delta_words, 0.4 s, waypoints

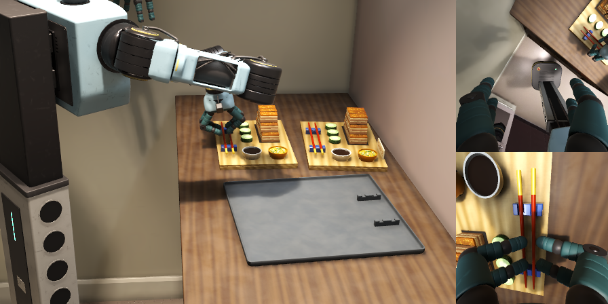R 3 750 1710, 17 98 1, -98 17 -7, 10, tips 19 -13 109, 19 13 109, -19 13 109, -19 -13 109. L -265 454 1900, 0 100 0, 65 0 -76, 112, tips 19 66 131, 19 -66 131, -19 -66 131, -19 66 131. Base. Camera 789, 1 43 90, 100 -2 0

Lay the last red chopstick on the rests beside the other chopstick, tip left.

R left 21 up 92 near 10 tipleft 5 open 33t500483505i500517505m500517505r500483505 L right 0 tipaway 0 B500500500
